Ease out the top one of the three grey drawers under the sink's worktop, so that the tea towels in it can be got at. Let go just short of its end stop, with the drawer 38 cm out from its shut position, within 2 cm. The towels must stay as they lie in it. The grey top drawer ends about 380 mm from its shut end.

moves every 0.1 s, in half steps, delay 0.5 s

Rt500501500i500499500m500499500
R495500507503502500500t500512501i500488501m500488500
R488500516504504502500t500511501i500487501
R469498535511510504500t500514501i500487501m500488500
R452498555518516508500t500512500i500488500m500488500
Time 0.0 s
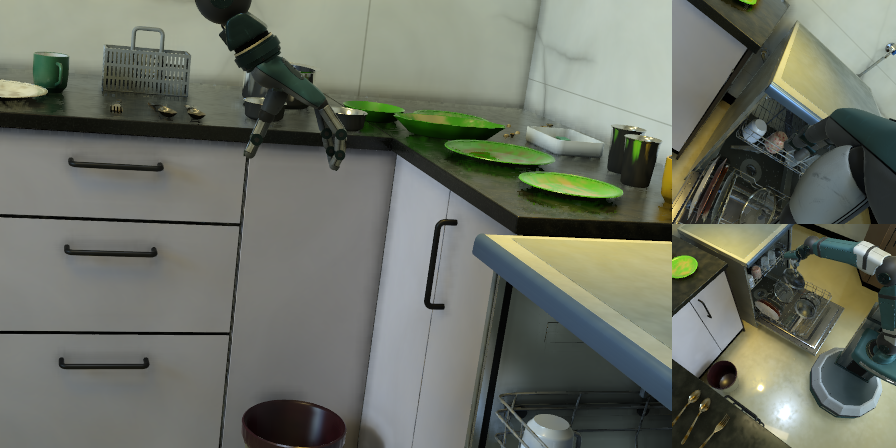C515 R493567595500600501600500504096t515488623i521606624m504606625e378493585

R437498577522520510500t500513500i500489500m500488500
R427500590526522512500t500512500i500490500m500488500
R423502597527524513500t500512500i500489500m500488500
R421502601527524516500t500510500i500488500m500488500
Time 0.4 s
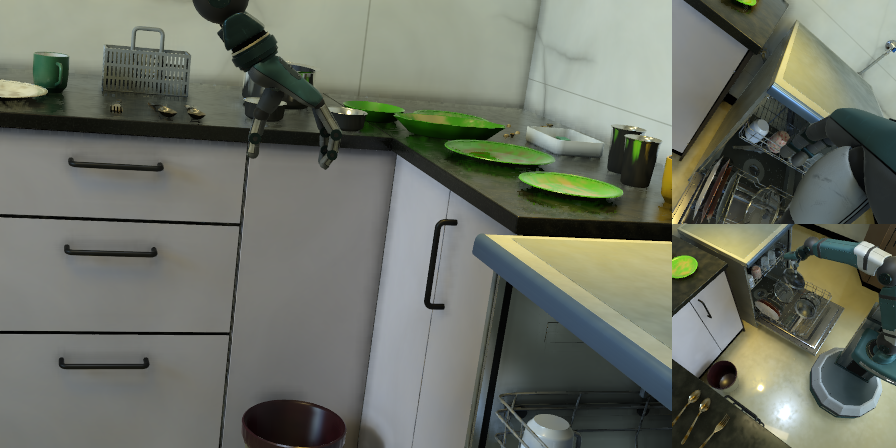C515 R490567599499600505600501501079t515500624i521592626m504595625e376492586

R422504603526524517500t500509500i500493500m500489500
R421506604524522519500t500502500i500494500m500495500
R422508605521522518500t500503500m500497500
R422508605520520520500t500499500i500498500
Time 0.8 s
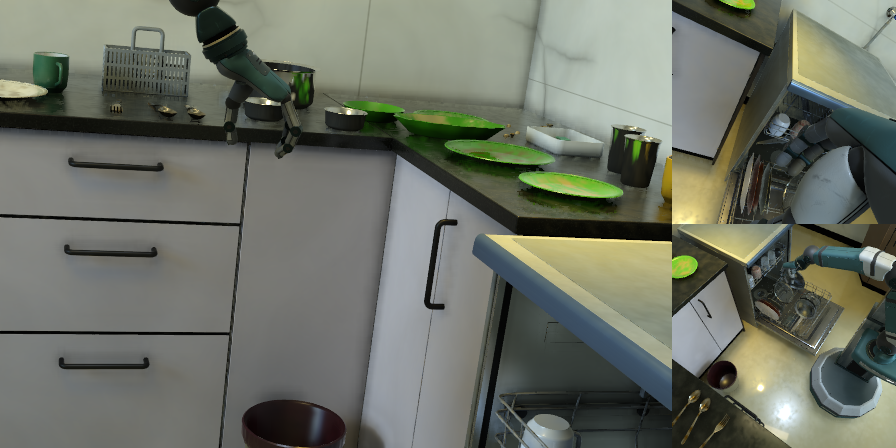C515 R475567617493597524598510486051t515514625i521579626m504580625e366488589

R424510607520520520500t500507499i500495499m500497499
R425512608517520520500t500501500i500499500m500499500
R425514611516520521500t500507499i500496499m500498499
R425516611514520522500t500500501i500502500m500501500
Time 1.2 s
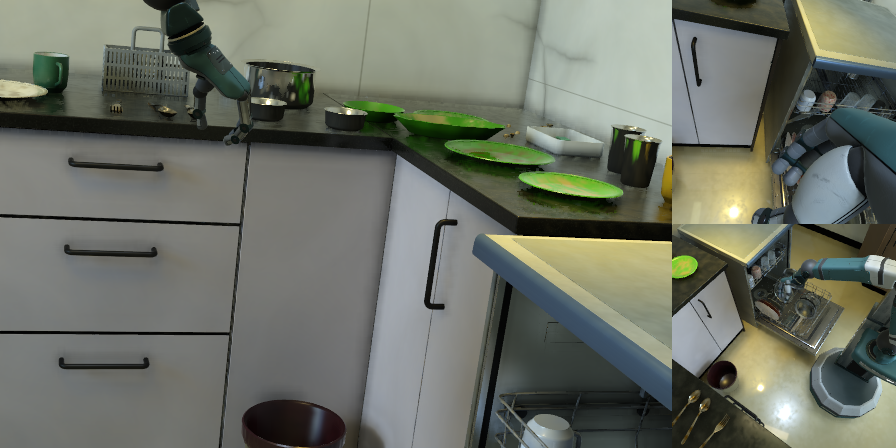C515 R458568639487590542593526473034t515521625i521570626m504571625e359486591

R426518610513520521500
R428520611511520519500t500498500
R429524613510522520500
R430526612507522520500
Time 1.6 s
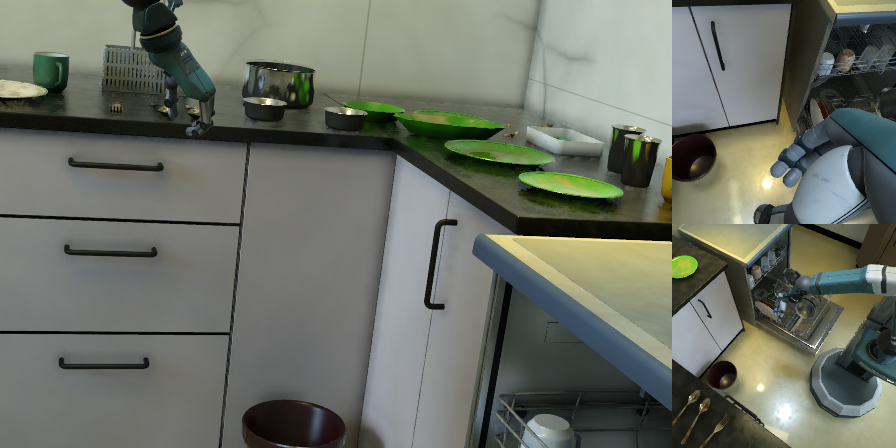C515 R442570661482581556583543464029t515524624i521567625m504569625e356486595

R433530612504524520500
R434536613504524520500
R440540614503526519500
R444544613502528517500
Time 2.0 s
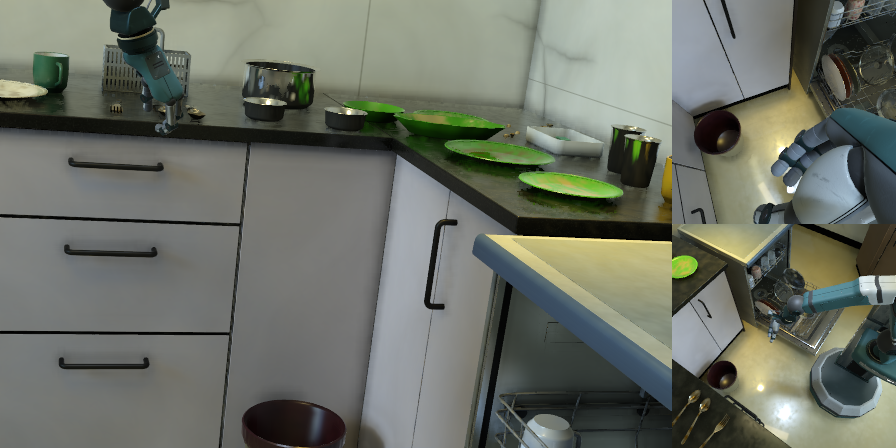C515 R427574684480573565569558456030t515525624i521569625m504569625e357487603

R450552613502532517500
R456558610500534516500
R465558597499532514500
R478552578499526511500
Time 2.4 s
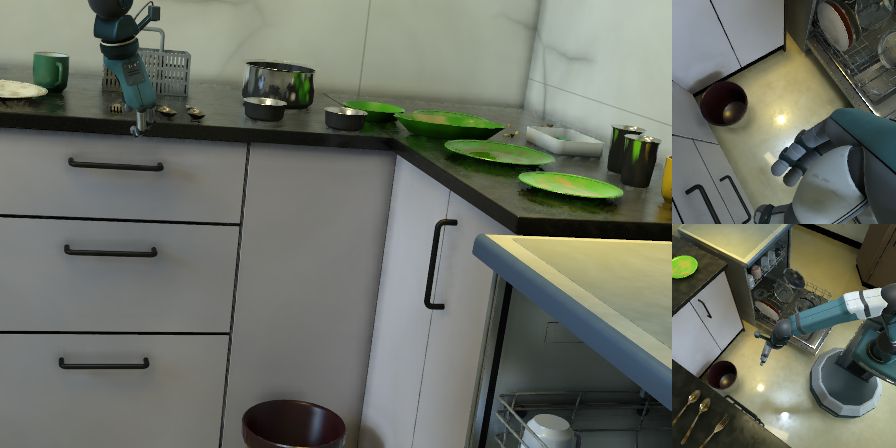C515 R414581708482569570551568447030t515524624i521569625m504569625e360493617

R487540554498520507500
R492528533500514506500
R496514517
hold
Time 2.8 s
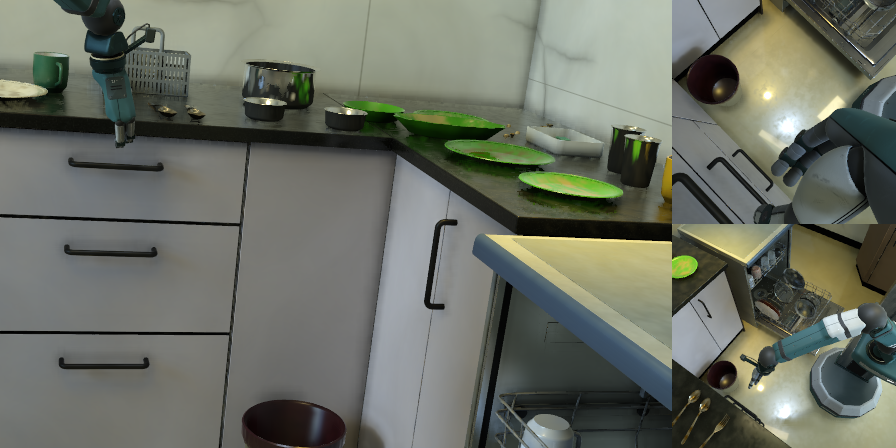C515 R406593731491568573528572437030t515524624i521569625m504570625e362505635

hold
R501502502500500500500
R498514510
R493528517
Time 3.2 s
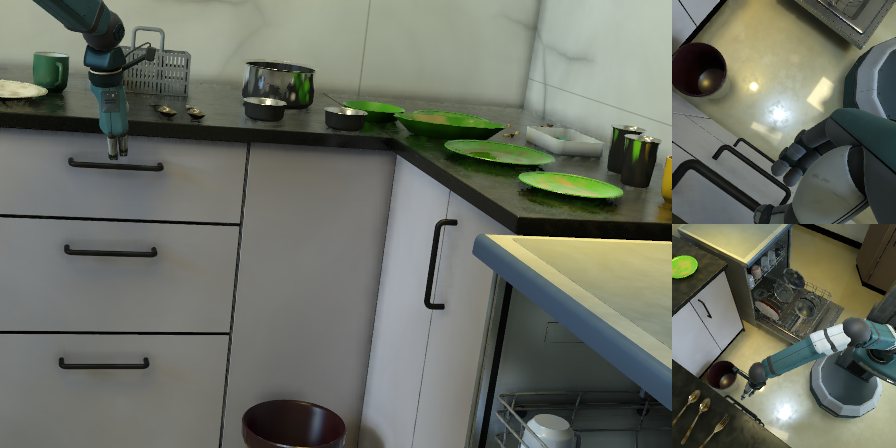C515 R404599739496568573518573434030t515524624i521569625m504570625e363513643

R490544525
R490550530501502502500
R492552536
R493544535502498499500t500505500i500496500m500496500
R497532530
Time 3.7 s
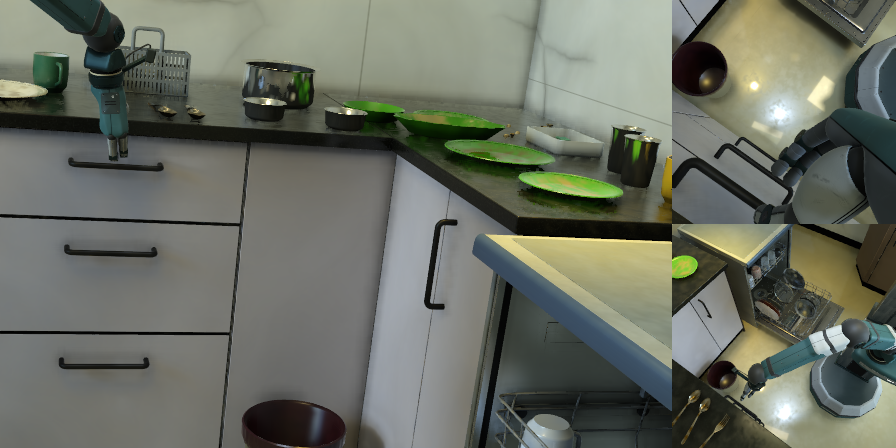C515 R404601741496568573518573434030t515524624i521569625m504570625e364515645

R497520521i500496500m500496500
R498512513500500500500t500504500i500495500m500496500
R499506508t500503500m500496500
Rt500503500i500495500m500496500
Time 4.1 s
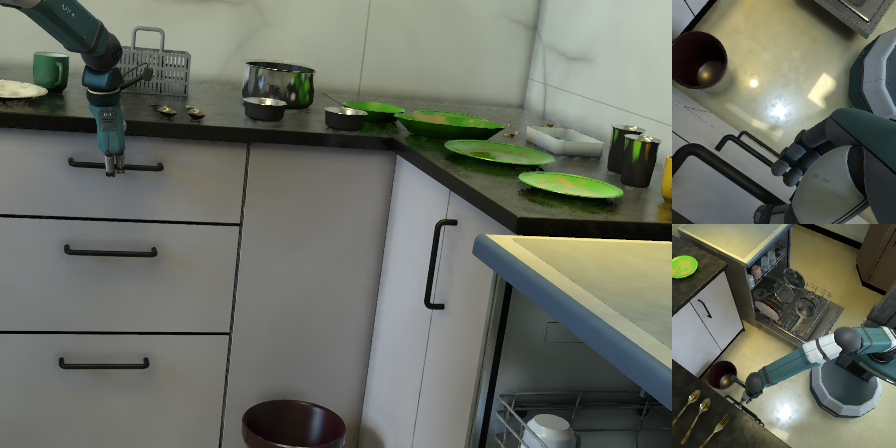C515 R402612747496568573517573434030t515524624i521569625m504569625e364525651

Rt500503500i500495500m500496500
Rt500503500i500495500m500496500
Rt500504500i500495500m500496500
Rt500504500i500495500m500496500
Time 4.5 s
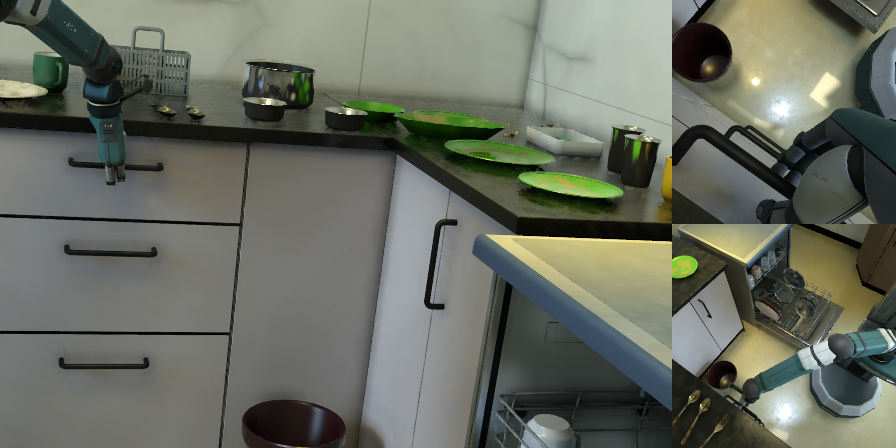C515 R401616751496568574518573434019t515530624i521563625m504564625e365529654

Rt500504500i500495500m500496500
Rt500504500i500495500m500495500
Rt500504500m500495500
R500500497t499504500i500499499m500495500
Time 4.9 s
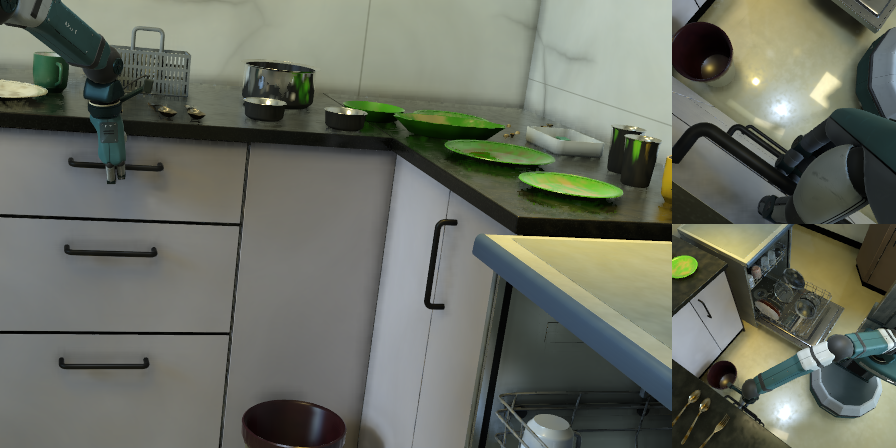C515 R401616752496567574518573434010t515533624i521558625m504559625e365529654

R502500496t499504500i500499499
R502500493t500504498i500495498m500499499
R502500490t502516493i499487495m500497497
R502500487t503527487i498481492m500493496
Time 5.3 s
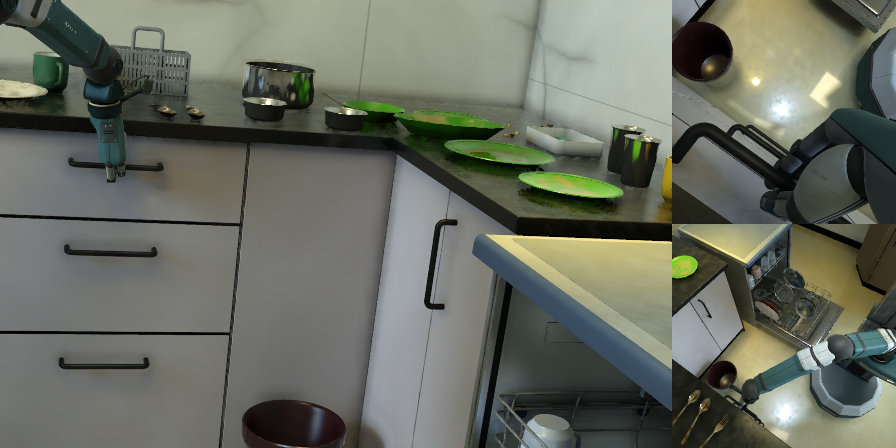C515 R401616752496567574518573434001t516538624i521553626m504554625e365529654

R504500483t504531485i497481491m501493496
R506498479
R507498472
R511498458
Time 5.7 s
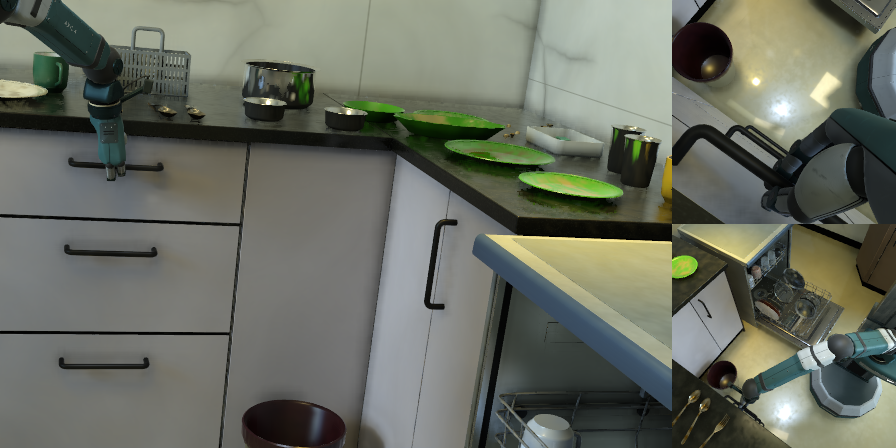C515 R401616751496567574518573434000t515538625i521551625m504550625e365528653

R515498444
R519498430499500498500i497483491
R522498422499500498500
R526498411499502498500
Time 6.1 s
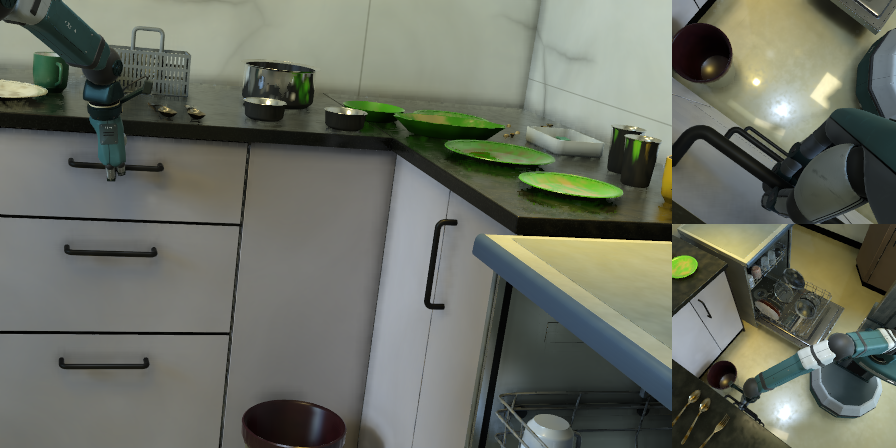C515 R402616749496567574519573434000t515539624i522548625m505545622e365527652

R528498404499502498500
R529498400
R529498400497500497500
R529498400
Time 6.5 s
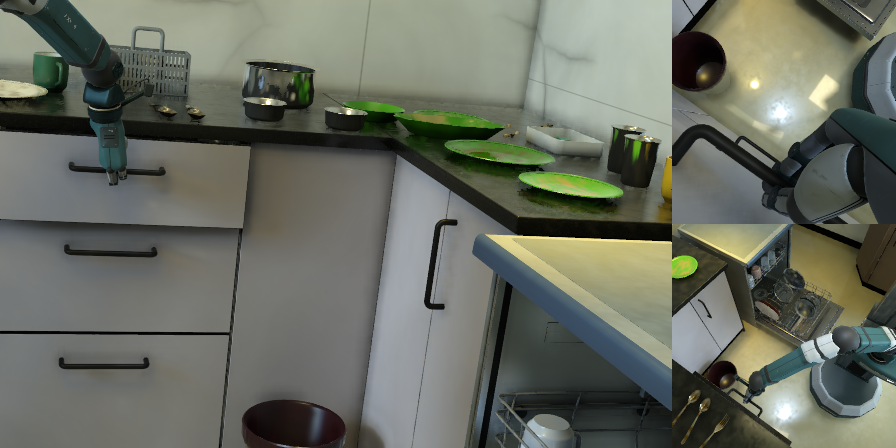C515 R406616736497568573519572434000t515540624i522549625m505546622e366518646

R529498400496502498500
R531498399
R531498399496500498500
R531498399496500498500
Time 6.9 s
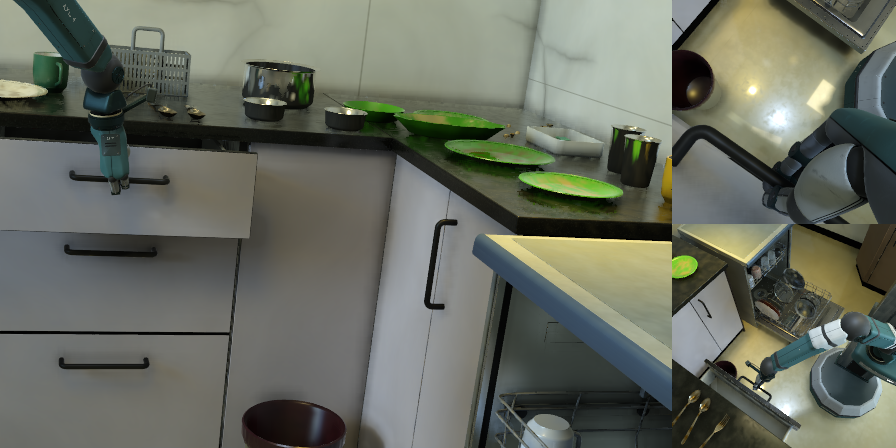C515 R410616719498568573519572433000t515540624i521549625m505546622e367508635

R529498400
R529498400496502498500t503528486i497481490
R531498401
R527498410496500498500
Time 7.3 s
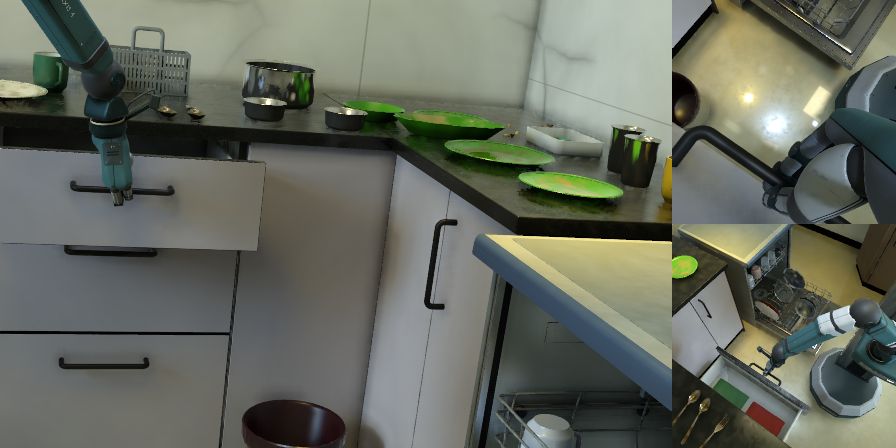C515 R416616699500570572519570431000t515540624i521549625m505546622e368501625

R525498422
R520498438497500500500
R516498451
R512500465499500498500
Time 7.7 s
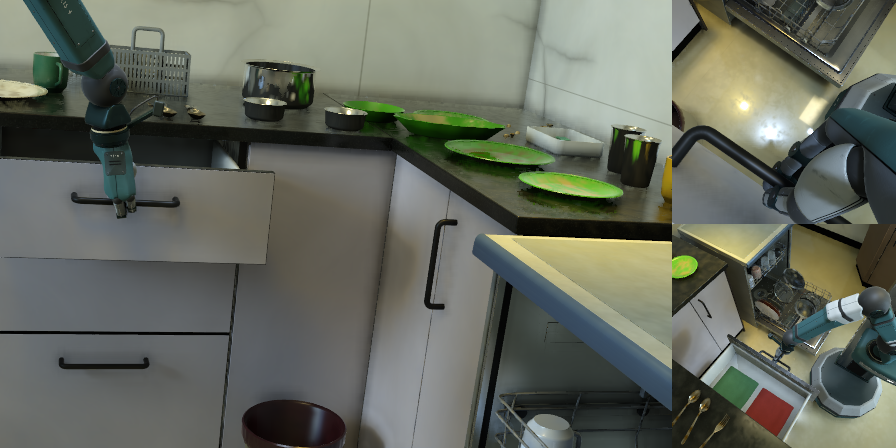C515 R422616676501572569520568429000t515541623i522549625m505546622e369496616

R509498476
hold
hold
hold
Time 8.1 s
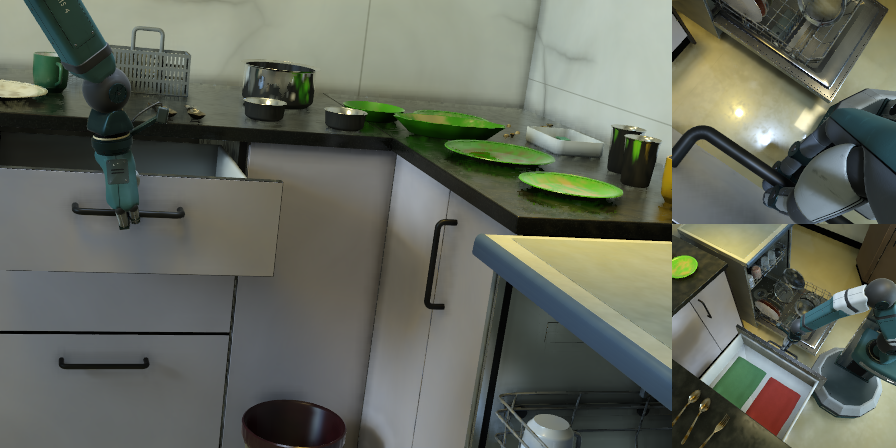C515 R426616664501573568520566428000t515541623i522549625m505546622e370494610

R503498497t502521491i497485493m500498499
R505496496t501507498i499495498m500499500
R503494495t500499500i500501500m500501500
R503492495t500497500i500503500m500503500
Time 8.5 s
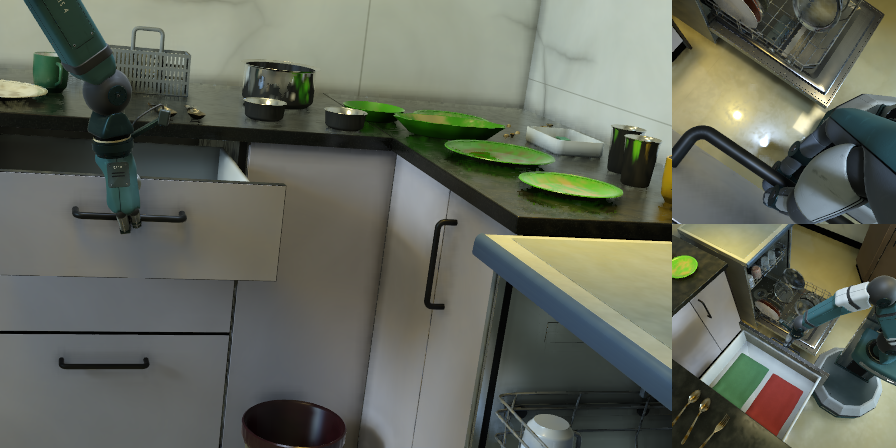C515 R427616661502574568520566428000t515541623i522549625m505546622e370494609

R502488490500502500500t500496499i500504499m500506500
R500482484t500499500m500504501
R499470474500504500500t500493500i500509500m500510501
R498456462500508500500t500480500i498521500m500519501
R498444449500510500500t500465498i498535498m499533499
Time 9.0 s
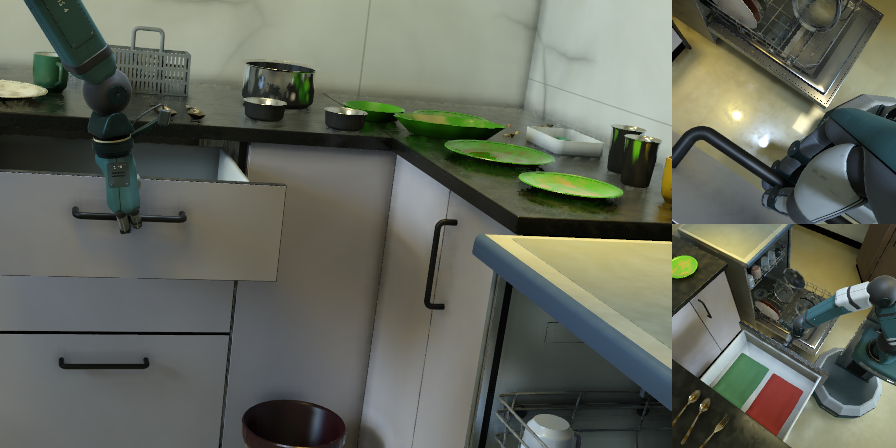C515 R427616660502574568520566428000t515539624i523552625m505546622e370493608

R499440445500512500500t500462500i498536500m499534501
R498440443500512500500t500469498i499529499m499533500
R498442446500512500500t500485499i500515500m499521500
R499454456500510500500t500494499
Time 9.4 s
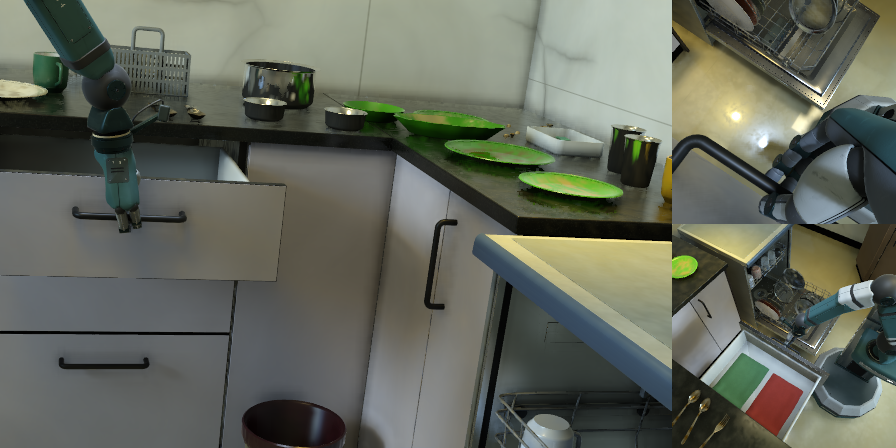C515 R427612656503574568518566427012t515532624i523559625m506558625e365490603

R501468470500506500500i500503500
R500482482498504501500m500502500
R499490490t500499500
R502496496
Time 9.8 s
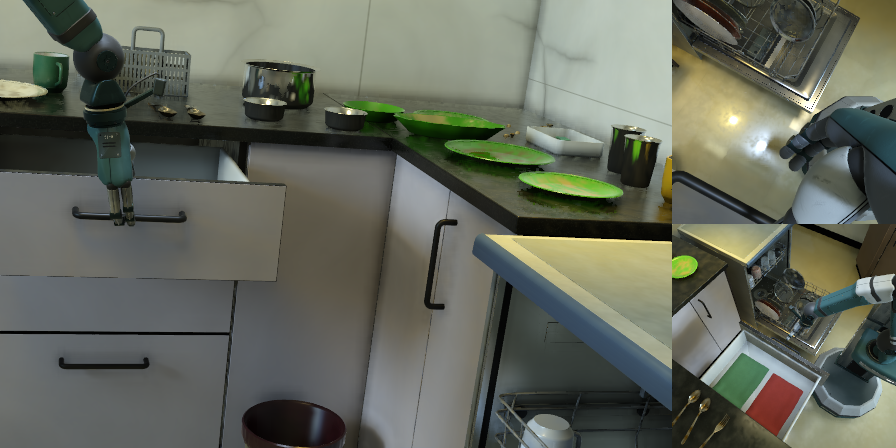C515 R426599644510573567512566426093t515491624i521600625m505598626e355485593

R502498499i500502499
hold
hold
hold
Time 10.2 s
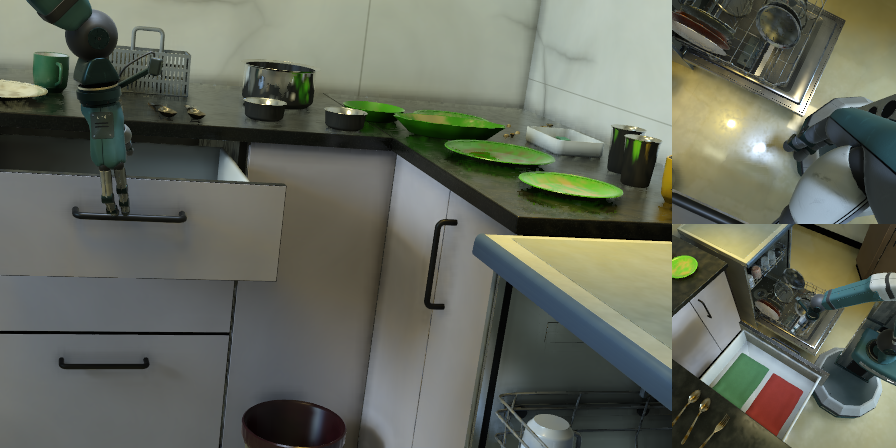C515 R426592638512574567508566425096t515488623i521604625m504606625e350484590

hold
hold
hold
hold
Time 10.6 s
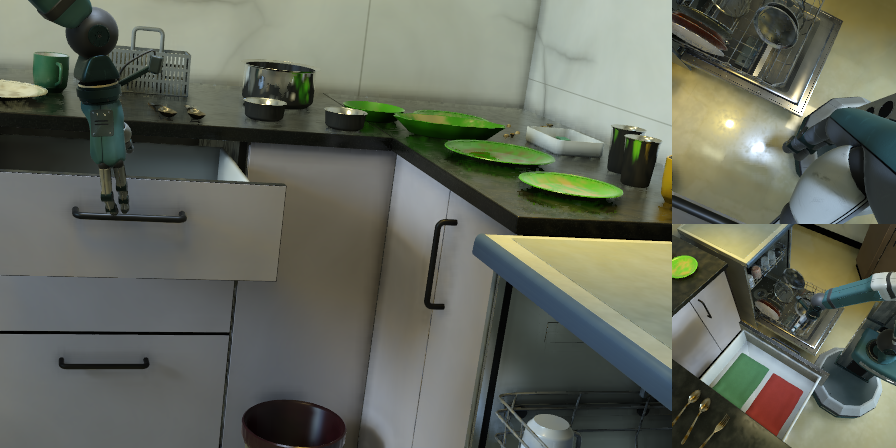C515 R426592638512574567508566425096t515487623i521602625m504606625e350484590

hold
hold
hold
hold
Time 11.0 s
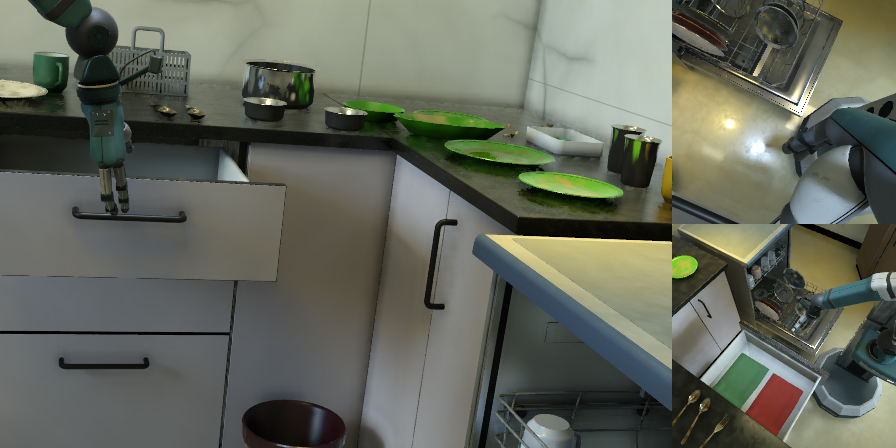C515 R426592638512574567508566425096t515487623i521601626m504606625e350484590

hold
hold
hold
hold
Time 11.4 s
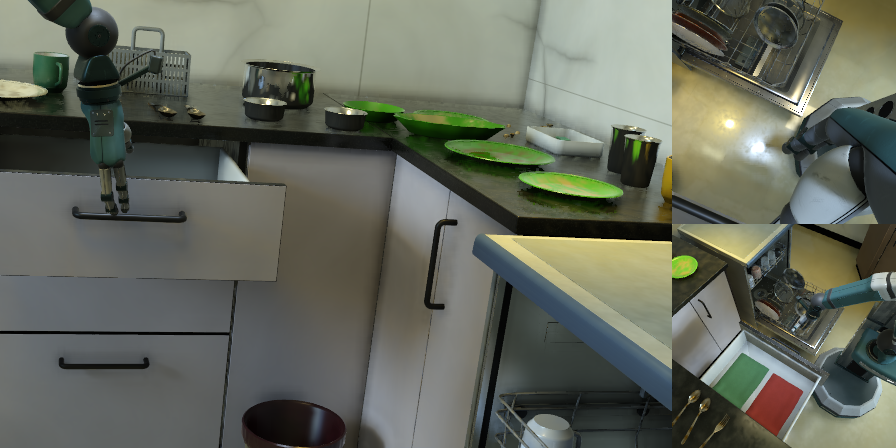C515 R426592638512574567508566425096t515487623i521601626m504606625e350484590

done
